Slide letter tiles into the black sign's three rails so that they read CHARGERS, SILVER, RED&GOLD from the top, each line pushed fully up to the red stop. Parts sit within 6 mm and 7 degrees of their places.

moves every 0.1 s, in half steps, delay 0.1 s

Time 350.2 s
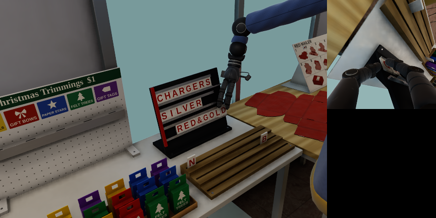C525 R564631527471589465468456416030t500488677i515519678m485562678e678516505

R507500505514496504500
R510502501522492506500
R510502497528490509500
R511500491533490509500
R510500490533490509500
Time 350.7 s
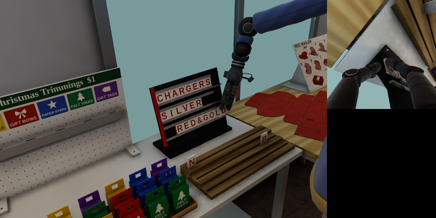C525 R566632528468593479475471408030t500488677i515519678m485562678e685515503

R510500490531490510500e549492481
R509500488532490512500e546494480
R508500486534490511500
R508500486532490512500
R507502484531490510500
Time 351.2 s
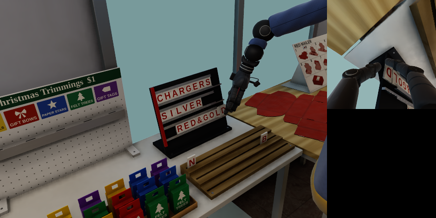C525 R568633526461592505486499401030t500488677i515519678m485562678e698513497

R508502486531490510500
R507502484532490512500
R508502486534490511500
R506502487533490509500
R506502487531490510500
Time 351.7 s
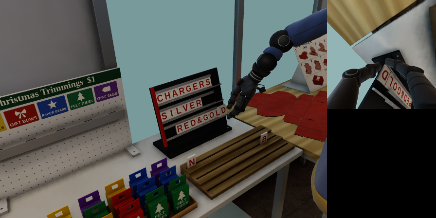C525 R570634524452583527495528404030t500488677i515519678m485562678e709514491

R506504487532490512500
R506504487532488512500
R506504487532488512500
R507504489531490510500
R505502493520494507500
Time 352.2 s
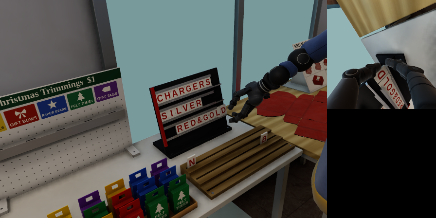C525 R571635521442568544501555416030t500488677i515519678m485562678e716517486

hold
hold
R501498497
hold
hold
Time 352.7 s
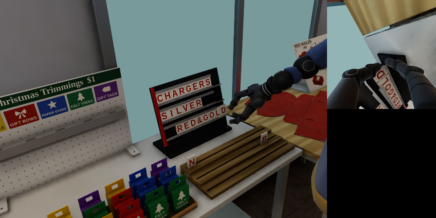C525 R571635521440564547501560420030t500488677i515519678m485562678e717518485

hold
hold
R492498493
R484498488
R476498482e479508512
R468496477e474510515
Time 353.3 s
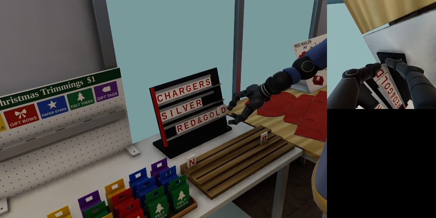C525 R569635520440564547501560420030t500488677i515519678m485562678e716519486

R459494473e468516516
R458498471
R459498473t500501499
R468496477
R477496481
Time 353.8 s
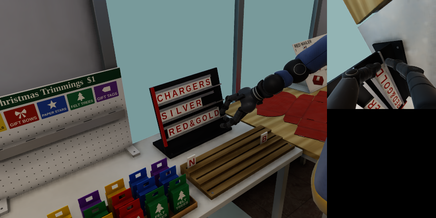C525 R559635513440564547501560420030t500488676i515519678m485562678e708523490

R485496486
R492496493t500499501
hold
hold
R508492491t500485500i500517498m500496500
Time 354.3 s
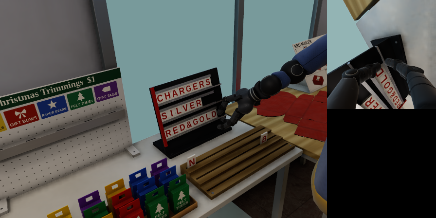C525 R556635512440564547500560420030t500488677i515519678m485562678e706525491

R521484481t500470492i500523492m500489500
R536468470m500489500
R543450462i500510494m500488500
R540430465t500494496i500504497m500488493
R533414474t500498500i500501500m500496497
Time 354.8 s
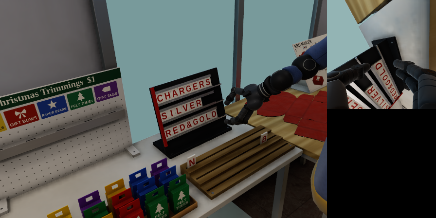C525 R564627505440564547501560420063t500459669i515540670m485549678e713520488

R528406481t500506498i500496499m500498501
R526406485t500500499i500500499m500498496
R523412487t500502501i500498499m500494498
R520420486t500506501i500495499m500490497
R516434488t500498499i500502500m500499496
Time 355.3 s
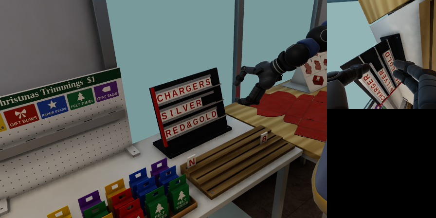C525 R572603500439564547501560420057t500460669i515538669m485541673e728508479

R514450492t500500499i500499500m500500499
R507474496t500503498i500498499m500499499
Rt500497500i500503501m500502499
hold
Ri500504501
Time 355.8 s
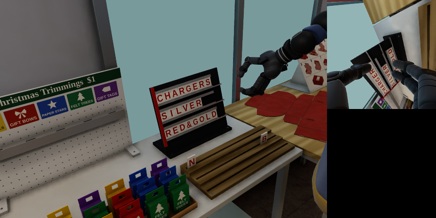C525 R574595499439564547501560420054t500462667i515538669m485539670e733503475

hold
R500496496
hold
hold
hold
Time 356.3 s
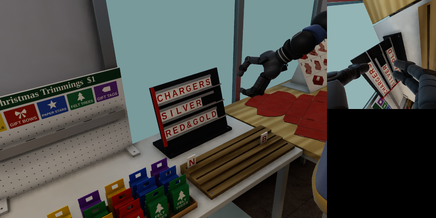C525 R575595499439564547501560420060t500458668i515540669m485541669e733503475

hold
hold
hold
hold
hold
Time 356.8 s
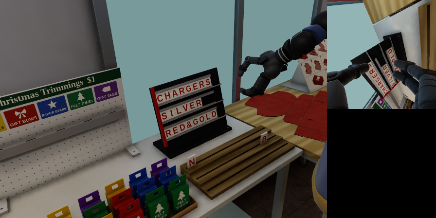C525 R574595499439564547501560420060t500458668i515540669m485541669e733503475

done
